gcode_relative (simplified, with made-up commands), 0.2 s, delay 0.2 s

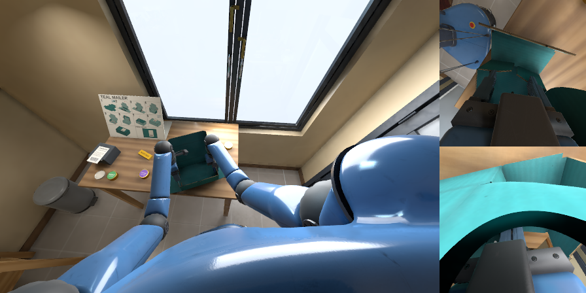R 491 -121 38, -26 0 -97, 1 -100 0, 7. L 508 108 89, -10 0 -99, 99 11 -10, 68. Base. Camera 96 -22 862, 55 -17 -82, -30 -95 0

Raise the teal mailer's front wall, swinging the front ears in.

T1 G91 G1 X0.3 Y0.2 Z0.4 A0.0 B0.3 C0.1 S0.0
T2 G91 G1 X-0.4 Y0.7 Z-2.8 A-0.3 B-2.1 C-0.3 S69.0
